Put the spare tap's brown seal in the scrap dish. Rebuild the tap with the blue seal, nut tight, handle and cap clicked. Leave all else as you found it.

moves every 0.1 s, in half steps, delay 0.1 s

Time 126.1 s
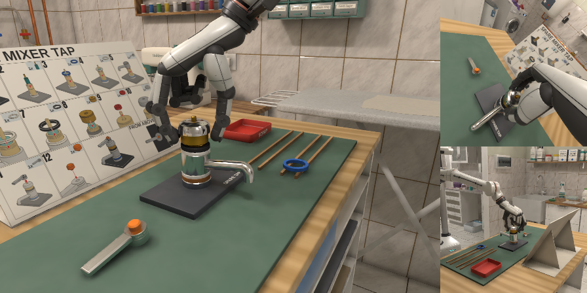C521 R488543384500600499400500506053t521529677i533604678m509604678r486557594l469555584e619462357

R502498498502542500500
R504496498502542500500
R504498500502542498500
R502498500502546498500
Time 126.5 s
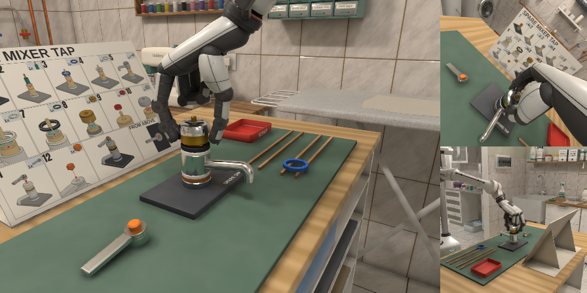C521 R488543384500600499407500538053t521529677i533604678m509604678r486557594l470555584e620462354

R502500500504554500500
R502498500504564498500
R502496500504574498500
R500498500504580498500
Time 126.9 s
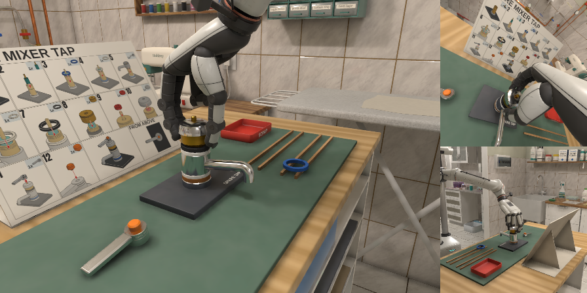C521 R489543384500600498431501572053t521529677i533604678m509604678r486557594l470555584e617463352

R500500500502584498500
R500500500502582498500
R502500500502578496500
R502498500502576496500
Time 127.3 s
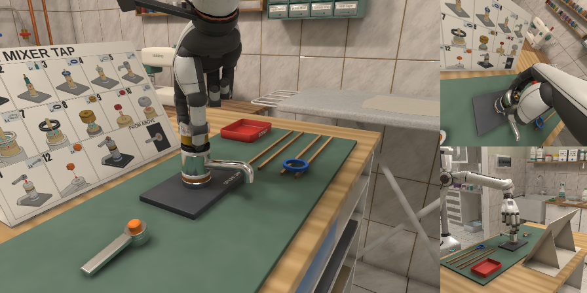C521 R488543384498600499486501599053t521529677i533604678m509604678r486557594l470555584e602469349

R502500500502568496500
R502500500500554496500
R502502500500540496500
R502502502500522498500
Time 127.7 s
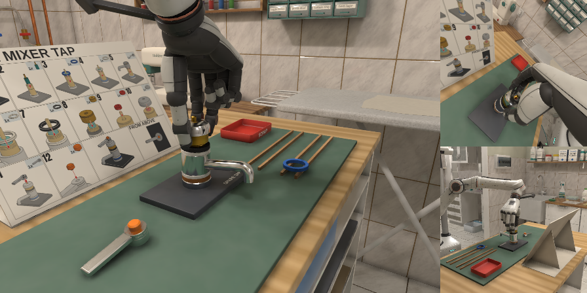C521 R488543384499600500536500593053t521529677i533604678m509604678r486557594l470555584e585482349

hold
R504498500
hold
hold
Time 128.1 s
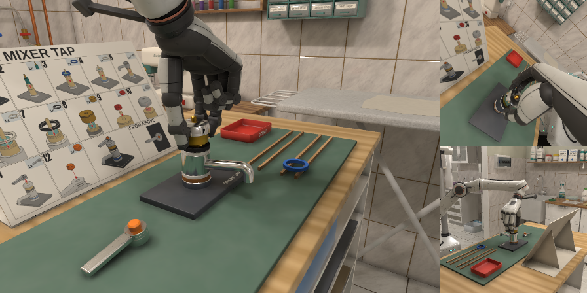C521 R488543384500600500545500589053t521529677i533604678m509604678r486557594l470555584e581486349

hold
R504498500500498500500t500505500i500495500m500495500
hold
R502496500500498500500t500505500i500495500m500495500
R502498500500496500500t500499500i500495500m500495500
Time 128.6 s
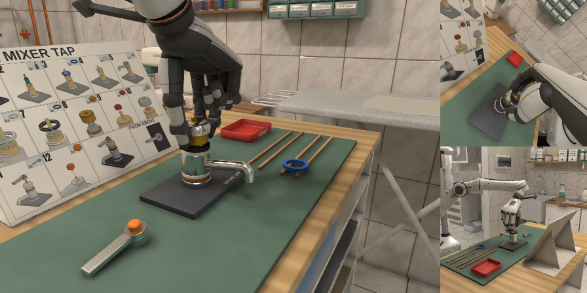C521 R488543384500600500544500590045t521532677i533599678m509599678r486557594l470555584e582486349

R504498500500492500500t500499500i500499500m500499500
R504498498500488500500t501513497i500495498m500495498r500500498l500500499
R502498498500476500500t502527493i499490497m499490496r500500496l500500496
R502496500500462502500t503536489i498484495m499485494r500500496l501501496
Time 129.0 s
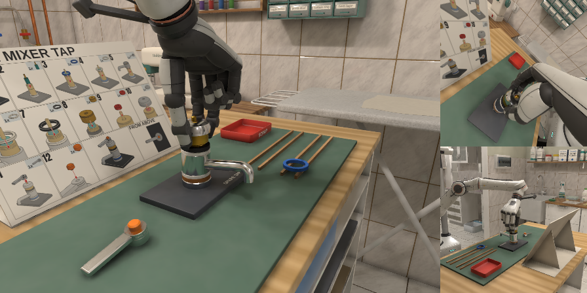C521 R488544384501600500537500593042t522534676i534598678m509598678r486557593l470555584e584484349

R504494500500446502500t503533490i498484496m499484494r500500496l501501496
R504494502500432502500i498484496r500500496l501501496
R504494502498424502500r500501496
R504494500498418502500t503533490r500501496l500501497
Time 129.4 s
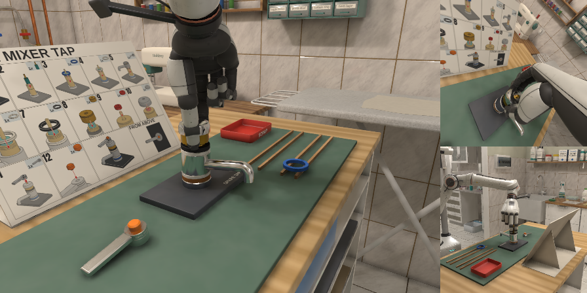C521 R488544384501600500493500600040t521536676i534597677m508597677r486557587l470557578e596473349

R502496500500414504500r500501496l500501497
R504496500498412504500
R504496500498418504500r500501496l500501497
R504496500498428504500
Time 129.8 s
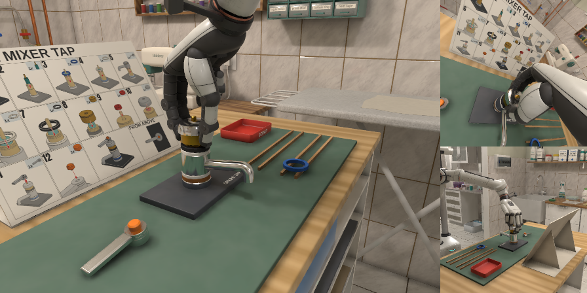C521 R488543384502600500433501574039t521536676i534597677m508597677r486558583l470558575e614464351

R504496500498438504500
R502496500498448502500m501485495r499502498l500501499
R502494500498454502500
R502494500496456502500
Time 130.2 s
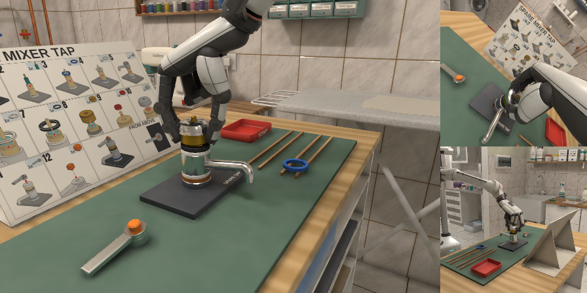C521 R488543384501600501407501537040t521536676i534596677m508597677r486560580l469559573e620462354

R502496500496456502500
R502496500498456502500
R502496500498454500500
R502494500498454500500
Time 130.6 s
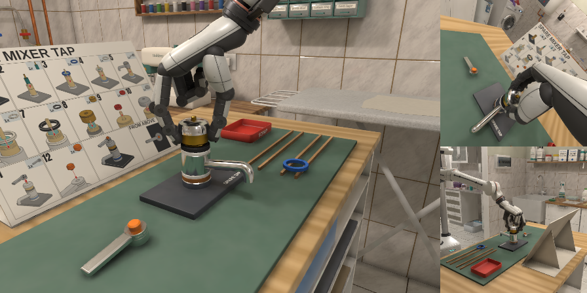C521 R488543384500600501400500503040t521535676i534596677m509597677r486560580l469560572e619462356

R502496500496450500500
R502496500496446500500
R502494500498440500500
R502494498498434500500
